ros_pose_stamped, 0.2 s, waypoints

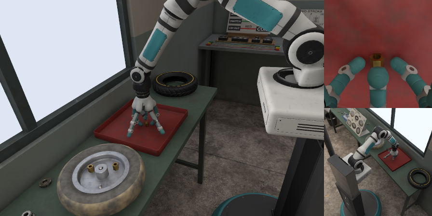R 619 -42 19, 0 0 -100, 80 -59 0, 99, tips 0 -126 122, 112 -36 130, 15 21 146, 12 -17 93, -26 -9 147. Base. Camera 289 758 611, 26 -82 -51, -96 -26 -6
pose: {position: {x: 0.6190, y: -0.0416, z: 0.0193}, orientation: {x: -0.893, y: -0.450, z: 0.001, w: 0.001}}
gripper: {position: 0.0992}
thumb: {thumb_x: 0.0000, thumb_y: -0.1256, thumb_z: 0.1218}
index: {index_x: 0.1117, index_y: -0.0364, index_z: 0.1296}
middle: {middle_x: 0.0155, middle_y: 0.0212, middle_z: 0.1465}
ring: {ring_x: 0.0123, ring_y: -0.0170, ring_z: 0.0931}
little: {little_x: -0.0255, little_y: -0.0085, little_z: 0.1470}
base: {forward: 0.0000, left: 0.0000, turn_left: 0.000}

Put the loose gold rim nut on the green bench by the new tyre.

pose: {position: {x: 0.6189, y: -0.0416, z: 0.0194}, orientation: {x: -0.893, y: -0.450, z: 0.001, w: 0.001}}
gripper: {position: 0.0964}
thumb: {thumb_x: 0.0000, thumb_y: -0.1253, thumb_z: 0.1221}
index: {index_x: 0.1111, index_y: -0.0361, index_z: 0.1297}
middle: {middle_x: 0.0125, middle_y: 0.0172, middle_z: 0.1475}
ring: {ring_x: 0.0120, ring_y: -0.0167, ring_z: 0.0934}
little: {little_x: -0.0200, little_y: -0.0065, little_z: 0.1475}
